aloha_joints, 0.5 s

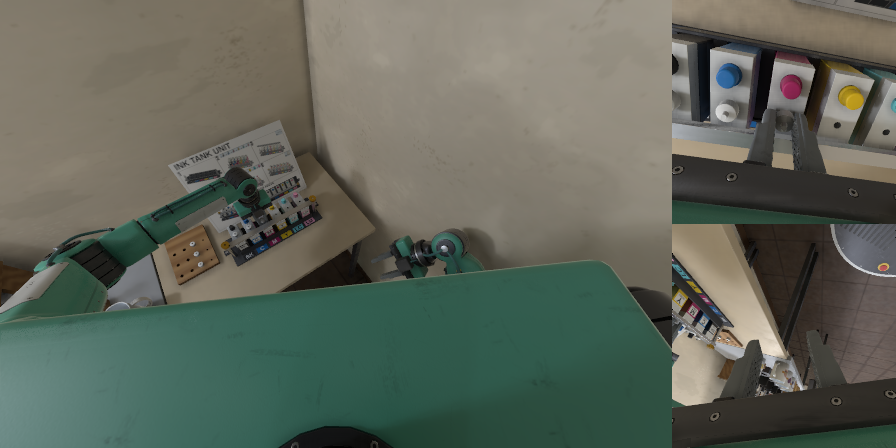R joints -21 24 -4 130 -120 87 -101, 316 -160 184, 4 67 -74, -82 -40 -41, 44. L joints 46 38 -70 88 56 -80 76, 572 224 105, 0 0 -100, 47 -88 0, 16. Torso joints 852. Base. Head -6 61. Camera 120 -7 825, 49 -5 -87, -11 -99 0
[0.802, 0.658, -1.223, 1.541, 0.982, -1.394, 1.319, 0.15, -0.362, 0.414, -0.077, 2.267, -2.102, 1.511, -1.765, 0.40, 0.852, 0.000, 0.000, 0.000, -0.106, 1.058]

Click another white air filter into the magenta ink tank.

[0.796, 0.647, -1.223, 1.517, 0.977, -1.383, 1.308, 0.00, -0.356, 0.414, -0.078, 2.263, -2.101, 1.514, -1.763, 0.40, 0.852, 0.000, 0.000, 0.000, -0.104, 1.058]
